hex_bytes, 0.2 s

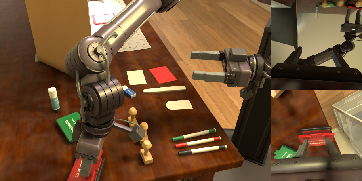R -109 533 426, -23 97 4, -16 0 -99, 50. L 154 375 604, -99 0 11, -11 0 -99, 86. Camera 583, 0 60 80, 100 0 0

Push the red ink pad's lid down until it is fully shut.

8737FE8AA8078588008C980080080080080080037D
